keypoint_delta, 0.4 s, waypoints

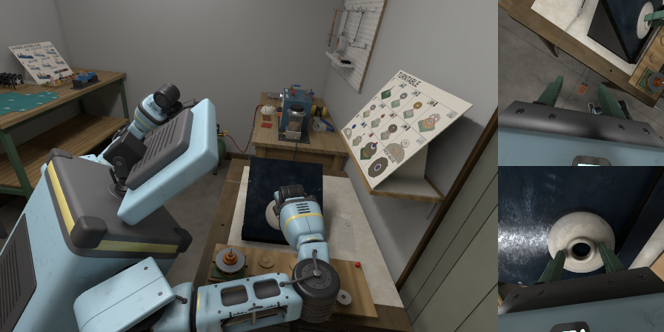R 180 657 776, 5 81 58, 42 51 -75, 63. L -178 475 941, 41 91 10, 25 -1 -97, 65. Base. Camera 756, 4 51 86, 100 -8 0

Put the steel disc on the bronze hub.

R500500500510512483490488517 L500500500 B500500500
